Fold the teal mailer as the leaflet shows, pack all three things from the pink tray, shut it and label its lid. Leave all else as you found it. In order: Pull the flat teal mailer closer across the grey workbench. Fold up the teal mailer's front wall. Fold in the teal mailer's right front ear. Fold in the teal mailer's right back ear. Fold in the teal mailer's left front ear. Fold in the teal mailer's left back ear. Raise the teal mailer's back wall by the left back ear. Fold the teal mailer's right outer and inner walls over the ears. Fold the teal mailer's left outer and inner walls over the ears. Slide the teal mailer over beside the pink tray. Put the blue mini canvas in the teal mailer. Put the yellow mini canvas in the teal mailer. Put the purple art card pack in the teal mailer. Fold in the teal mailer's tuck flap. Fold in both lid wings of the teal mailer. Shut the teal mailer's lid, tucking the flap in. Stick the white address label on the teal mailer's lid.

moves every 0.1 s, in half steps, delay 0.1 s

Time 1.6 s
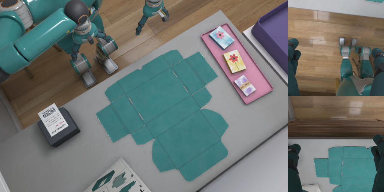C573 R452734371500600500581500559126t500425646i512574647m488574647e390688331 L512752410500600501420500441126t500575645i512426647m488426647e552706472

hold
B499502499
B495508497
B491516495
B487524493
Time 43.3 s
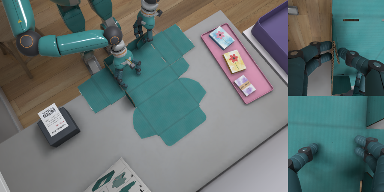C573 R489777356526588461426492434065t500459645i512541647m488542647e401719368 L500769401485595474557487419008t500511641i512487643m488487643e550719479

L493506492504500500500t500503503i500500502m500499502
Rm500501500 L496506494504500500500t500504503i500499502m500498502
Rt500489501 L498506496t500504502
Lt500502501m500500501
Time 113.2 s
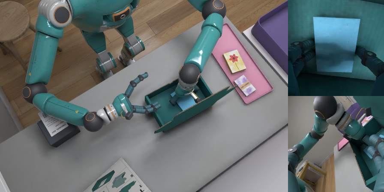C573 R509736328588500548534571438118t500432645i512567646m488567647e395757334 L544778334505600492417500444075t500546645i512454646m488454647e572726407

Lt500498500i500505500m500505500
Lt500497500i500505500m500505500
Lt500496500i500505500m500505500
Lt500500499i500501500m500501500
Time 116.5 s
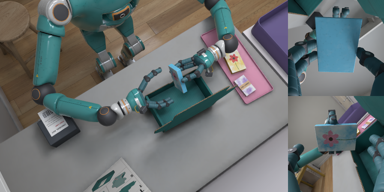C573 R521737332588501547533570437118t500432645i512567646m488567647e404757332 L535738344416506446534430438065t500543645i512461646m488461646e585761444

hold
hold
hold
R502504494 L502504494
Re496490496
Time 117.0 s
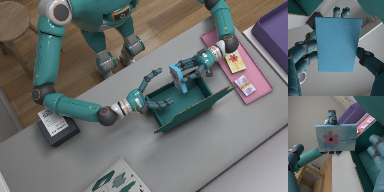C573 R521737332588501547533570437118t500432645i512567646m488567647e404757332 L536738344416507446534429438065t500543645i512461646m488461646e585762444

R504504496e491480493
Re491476493
L500500498500500498500
R498500500 L500500502
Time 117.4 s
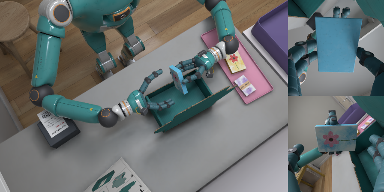C573 R522738331588500547533570437118t500432645i512567646m488567647e403754330 L536739343416507446534430438065t500543645i512461646m488461646e586762444

hold
R500500500 L500500500
R500500500
hold
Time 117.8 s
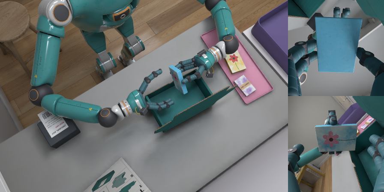C573 R522738331588501547533570437118t500432645i512567646m488567647e402754331 L536739343416507447533429438065t500543645i512461646m488461646e586761444

R500492500e504502504 L500492500
R500476500e509500509 L500476500e500474502
R498460500498500498500e511486513 L498458500498500500500e498454502
R498448502e513474515 L498446502498500498500e498442504
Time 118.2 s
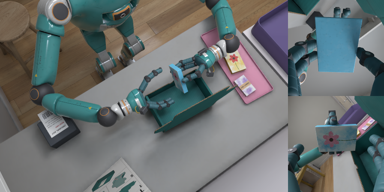C573 R522733331588500547534570437118t500432645i512567646m488567647e403754331 L536735343416507447533429438065t500543645i512461646m488461646e586759444

R500438502e515466513 L500438502e496438502
R500448500500500500500e513464513 L500448502e494444502
R500458500498500500500e509464515 L498458500500500500500e490450505
R500460500e509464517 L500460500e488450507
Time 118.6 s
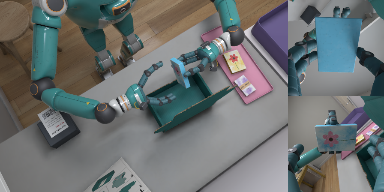C573 R521721332588500547534569436118t500432645i512567646m488567647e406746334 L535722344416507447533428438065t500543645i512461646m488461646e585746445

R500460500e509462519 L500460500e486448507
R500464500e510464523 L500466500e484448507
R500472500e512466525 L500472500e481452507
R502488498502500502500e512470531 L502486498502500502500e474456506
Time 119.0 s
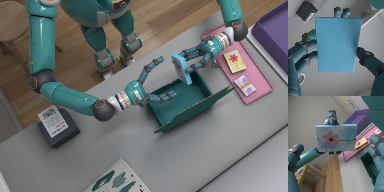C573 R521712332588500547534568436118t500432645i512567646m488567647e408738338 L535713344416507446533428439065t500543645i512461646m488461646e582734446

R504508496504500502500e512486525 L502508496e478476506
R502514498e507502514 L502514498502500502500
hold
hold
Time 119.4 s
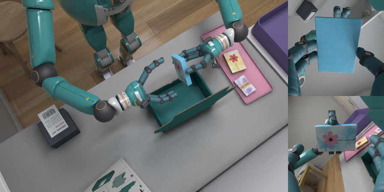C573 R522714331588500548534570438118t500432645i512567646m488567647e411735344 L536715343416507447534430437065t500543645i512461646m488461646e578729446

hold
L479492486
L458490471
L451490468
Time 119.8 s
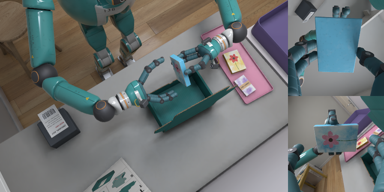C573 R522713331588500547534570437118t500432645i512567646m488567647e411735343 L533713341416507447534429438065t500543645i512461646m488461646e578728445

L458494475
L471496482
L481498489
L492500495
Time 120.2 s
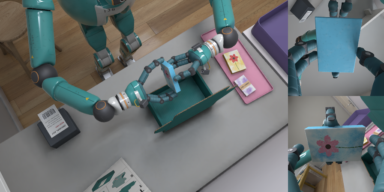C573 R521713331588500547534570437118t500432645i512567646m488567647e411735343 L525712336416507447534429438065t500543645i512461646m488461646e575728440

hold
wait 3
L500498500
L500496500
hold
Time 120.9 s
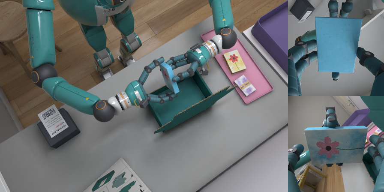C573 R521713331588500547534570437118t500432645i512567646m488567647e411735343 L524712336416507447534429438065t500543645i512461646m488461646e574728439

hold
hold
R504500502t500505500i500495500m500495500
hold
R504500502i500495500m500495500
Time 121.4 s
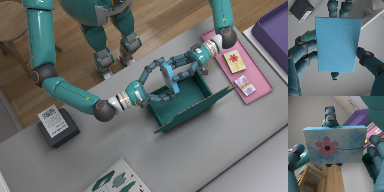C573 R522713331588500547534570437113t500434645i512564647m488565647e411735343 L524712336416507447534429438065t500543645i512461646m488461646e574728439

Rt500503500i500495500m500495500
Ri500495500m500495500
Rt500502500i500495500m500495500
Rt500503500i500495500m500495500
Rt500503500i500495500m500495500
Rt500504500i500495500m500495500
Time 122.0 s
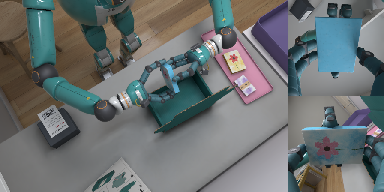C573 R522713331588500547534570437098t500440646i512556646m488556647e411735343 L524712336416507447534429438065t500543645i512461646m488461646e574728439

Rt500499500i500499500m500499500 Lt500491499i500507499m500507499
Rt500505501i500496501m500496501 Lt500497500i500502500m500502500
Rt500510501i500492501m500493501 Lt500501500i500499500m500499500
Rt500514501i500489501m500490501 Lt500502500i500498500m500498500
Lt500503500i500497500m500497500
Rt500514500i500488500m500488500 Lt500504500i500496500m500496500
Rt500513501 Lt500507500i500491500m500491500
L500500500t500504500
Rm500489500
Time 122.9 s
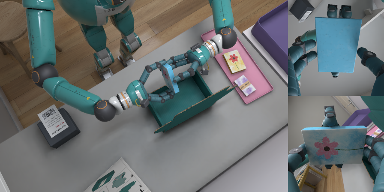C573 R522713332588500547534570437095t500442645i512554646m488554647e411735343 L524712336416507447534429438076t500549645i512455646m488456646e574728439

Li500498500
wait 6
L502500502
L517498509
L531498518
